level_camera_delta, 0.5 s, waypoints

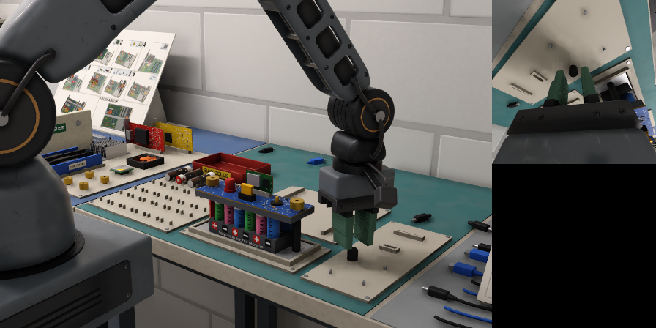R 156 369 851, -1 100 -1, -92 -1 -38, 24. Base. Camera 1213, 0 29 96, 100 1 0

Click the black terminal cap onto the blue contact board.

R501520502500500500500 B500500500
